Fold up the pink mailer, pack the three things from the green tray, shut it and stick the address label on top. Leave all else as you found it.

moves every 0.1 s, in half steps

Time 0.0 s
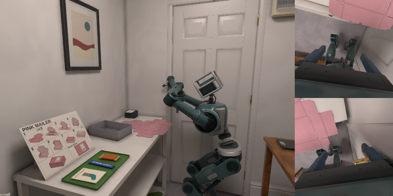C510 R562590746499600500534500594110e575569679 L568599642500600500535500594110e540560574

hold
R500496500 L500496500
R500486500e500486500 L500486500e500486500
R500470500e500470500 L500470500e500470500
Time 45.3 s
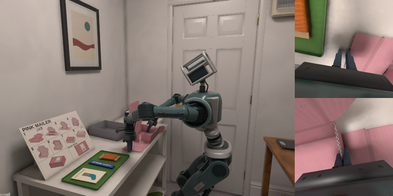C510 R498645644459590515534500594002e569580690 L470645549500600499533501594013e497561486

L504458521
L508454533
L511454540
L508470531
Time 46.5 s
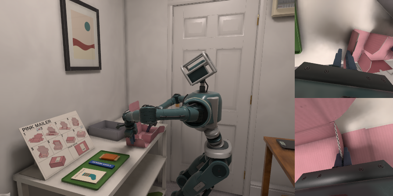C510 R498645644459590515534500594002e570580690 L475635563514592537532461586013e500565478

L501542512529498492500e508542481
L501522510513500496500e503520494
L503490512e497496506
L505468523498500500500
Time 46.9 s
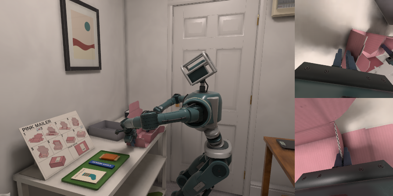C510 R498645644459590515535500594002e570580690 L476639565517586549529448580013e501570476

L510458531496500501500
L513454544494500503500
L515454554492500503500
L518460563490500503500
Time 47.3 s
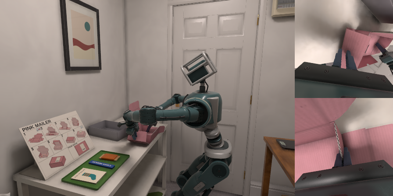C510 R498645644459590515535500594002e569580690 L479629573516588545530452583014e499564481

L518470563492500503500
L511484542494500501500
L502496516
L498504504500500500500
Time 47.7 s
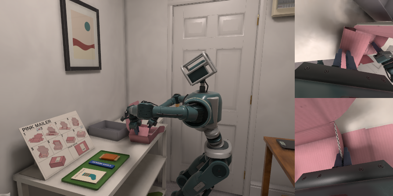C510 R498645644459590515535500594002e569580690 L482625582515590541530456585014e496561489

L498504502
hold
L498504500500500500540
L498506500506500499500
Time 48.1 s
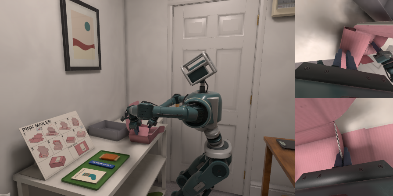C510 R498645644459590515535500594002e569580690 L482625582515590542530456584018e496561488

L498508502511500495500
L498510504515500494500
L499512506517500494500
L501518508515500496500
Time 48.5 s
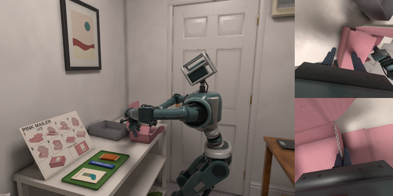C510 R498645644459590515535500594002e569580690 L482626582518584551529446579054e497566485

L503520512511500495500
L505514523e495506511
L510510533498500500500e488492529
L511506542490500503500e484478544
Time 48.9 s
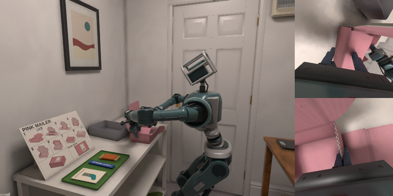C510 R498645644459590515535500594002e569579690 L484628587520581555527441576054e496567487

L511506540481500510500
L508506529473498523500
L506512517467496538500
L499520510467494552500
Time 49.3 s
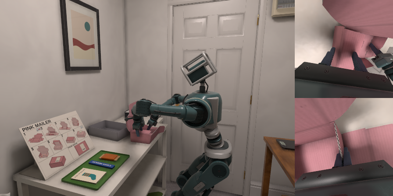C510 R498645644459590515535500594002e569580690 L486629592504592540534461585054e494557499

L493528507475492559500
L488532503487492557500
L484534498498492550500
L478538495503496541500
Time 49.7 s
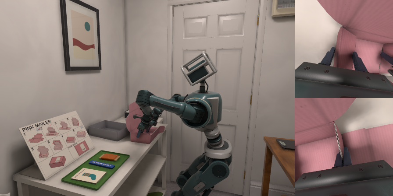C510 R498645644459590515534500594002e569580690 L485634594463588531540485590055e494548513

L479548491505498529500
L481558490500496514500
L485568490
L487572488488496499500
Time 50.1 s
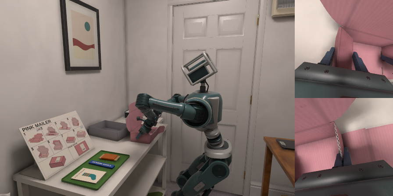C510 R498645644459590515534500594002e569580690 L483637595451579538543483589057e493554514

L491572489
hold
L492558487486496496500
hold
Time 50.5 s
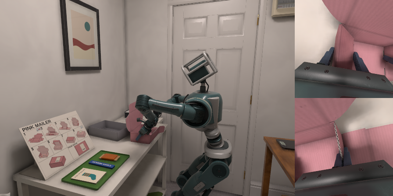C510 R498645644459590515534500594002e569580689 L483640596451579537543485589059e492555515

L492554487488496497494
hold
hold
hold
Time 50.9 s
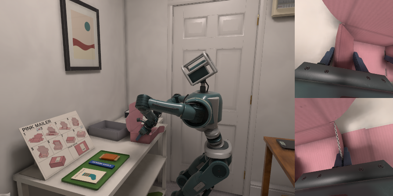C510 R498645644459590515534500594002e569580690 L483640595451580535542486590057e492555516

hold
hold
hold
hold
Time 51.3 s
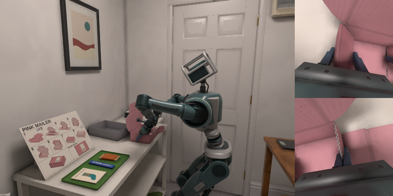C510 R498645644459590515534500594002e569580690 L483640595451580534542487590056e492555516

hold
L491548491
R502520500497498494512 L491546491496500500490
R500514500499500496500 L490542487492496499490
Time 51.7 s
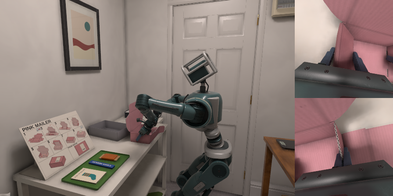C510 R498645644459590515534500594004e569580690 L483641595452581533541488590055e492555517

R500502498500500498500 L488538480488492499490
R500496504 L487534474484488500490
R498494502 L486532468480486500490
R502480498 L487530472484488502490
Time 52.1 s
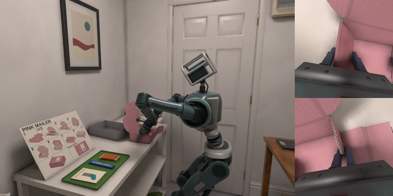C510 R498644643459590515534500594014e569579690 L483641593452585524537495593051e493553519

R511460495 L489526476
R529444493497500492500 L490516481
R550438490494500481500 L492504483
R566438488491500473500 L495494489496498501490
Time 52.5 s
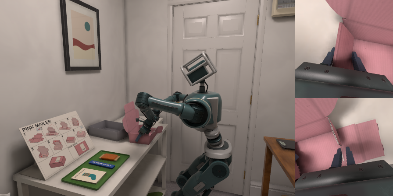C510 R505632642465593513534500594014e572574692 L482641590451585520534498594050e493552519

R580442486488500468500 L497488496
R591458481489498474500e531474514 L498496500
R598484476492498487500e538484515 L500514500
R592518473493500495500 L500526500
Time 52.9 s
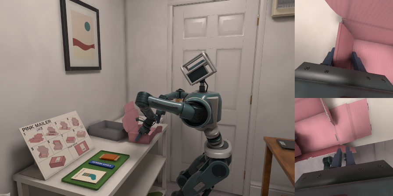C510 R524623637481598505533502594014e579568695 L481641590450585518534500594049e493552520

R576550475494500499500 L500526500
R548574490496500501500 L498532500500500500500
R521592511 L500538500
R496576536496498500500 L500540500
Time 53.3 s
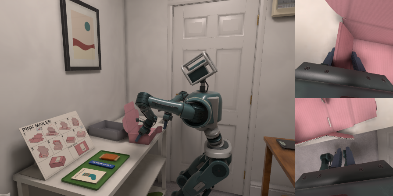C510 R536638635480598502533505594014e586575697 L481642590450585517534501594047e493553520

R475538557494498501500 L500540500502500500490
R454510559492498501500
R436502547494498501500 L500538502502502500500
R421502522494500499500
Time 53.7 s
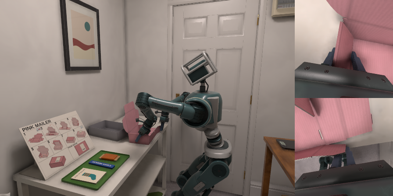C510 R527642646479598497532510594014e592577698 L481642589450585517533501594046e493553520

R418500496490500497500e439496484
R427500473487498494500
R443498457485498492500
R462496447485498492500 L500536504502504500490
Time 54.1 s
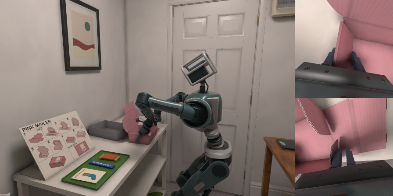C510 R512642642483598488531517593014e579577695 L481642589450585516533501595045e493553520

R479496441485500490500
R495496443487500490500 L500536504
R506498450491500493500
R513500461493500495500 L500534504504504502500
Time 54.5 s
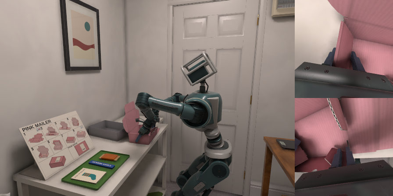C510 R511641630489597479532523592014e571578691 L481642589451586516533501594044e493553520

R514500471493500495500
R510500481 L498534502
hold
L498534502504502502490
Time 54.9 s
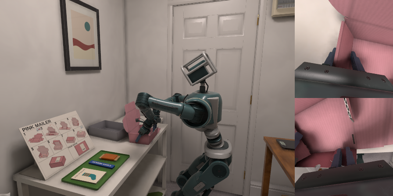C510 R513640625491597476533526591014e571579691 L482643590451586516534501594043e493553520

Le495518505
hold
L498534502503502504500
hold
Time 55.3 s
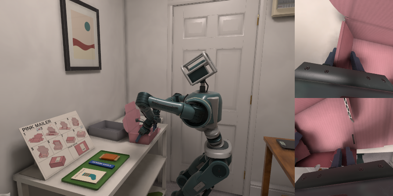C510 R513640625491597476533526591014e571578691 L482643589452586516533501594042e493552521

hold
hold
hold
R496504501 L498534502503502504490
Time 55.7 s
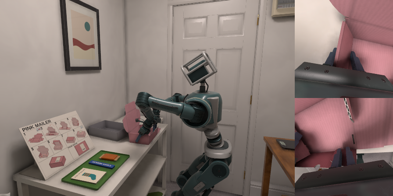C510 R513640625491597476533525591014e571578691 L482643589452586516533501594041e493552521

R494506501
hold
hold
R498502502
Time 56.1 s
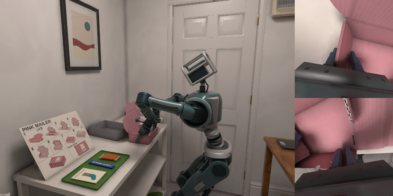C510 R513641625491597476533525591014e571579690 L482643589452586516533501594039e493552521

hold
L498534504503502504490
hold
hold
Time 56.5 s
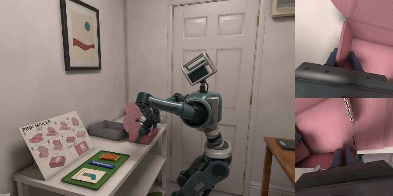C510 R513640625491597476533525591014e571579690 L481643589452586516533501594037e493552520

hold
hold
L498534504503502504490
L498528504503502504517
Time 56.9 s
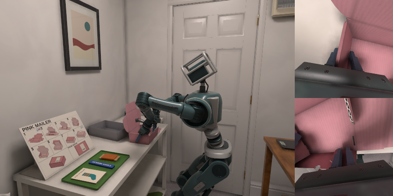C510 R513640625491597476533525591014e571579690 L481643589452586517534500594035e493552520

L498510504
L499492506503502506500
L499480510509504507500
L499476512515506506500
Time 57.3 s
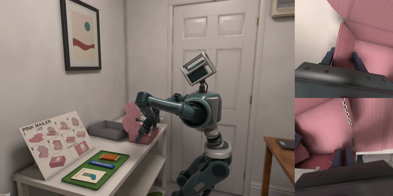C510 R513641626491597476533526591014e571579691 L482641591452585520536498593054e493551519

L499482512518508504500
L500496514518510502500
L503524512
L501540508
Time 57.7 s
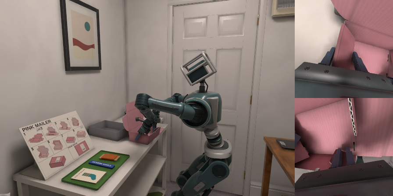C510 R513641625491597476533525591014e571578690 L482640593452582532541489590055e493554514

L503538506
L505542507
L505542507504500499500
hold
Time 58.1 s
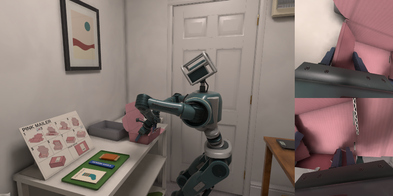C510 R513640625491597476533525591014e571578690 L482641593451582530541491591055e492555517

hold
hold
hold
L500534498502496500490
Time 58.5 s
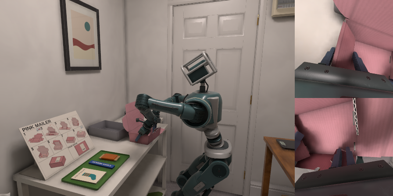C510 R513641625491597476533525591014e571579690 L482641593451582529541492591055e493554517

L499532490494492499490
L500528486492490499490e500508520
L498526484492488499490
L498522484494490501490
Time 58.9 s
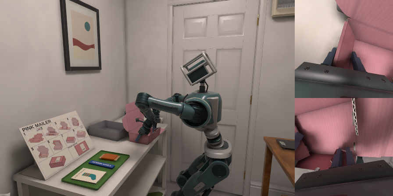C510 R513641625491597476533526591014e571579691 L482642592452585522537497593047e493553520

L496516485494492503490
L496504487496492503490
L494492487
L493486493
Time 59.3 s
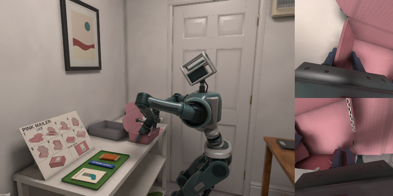C510 R513641625491597476533525591014e571579690 L482641590452585520535497594044e493552518

L498488498496498503500
L498504500498498502490
L498520500
L498528498498498502490
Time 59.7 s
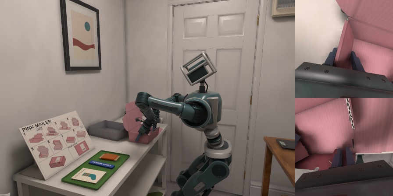C510 R513641625491597476533525591014e571578690 L482642590451585520534498594042e493552519

L498528498496498503490
L498534498496498503490
L499540496
hold
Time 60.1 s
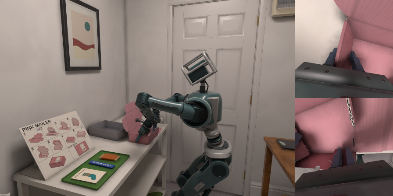C510 R513640625491597476533525591014e571578690 L481642590452586519535499594041e493553520

L499540496
hold
hold
L498516498501498504514
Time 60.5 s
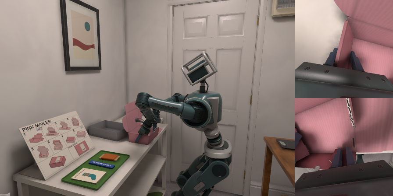C510 R513641625491597476533526591014e571579690 L481643590452586518535500594040e493553520

L500494500503498504500
L499480506509502505500
L499476510515506506500
L501482512518508504500
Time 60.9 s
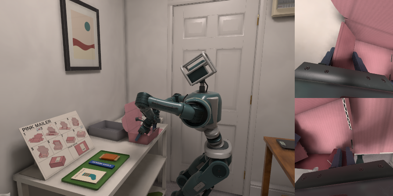C510 R513641625491597476533526591014e571579691 L482639591452584524537495593055e493552516

L500494514516508504500
L503520512510506501500
L503540508504502500500
L503538506e496524520
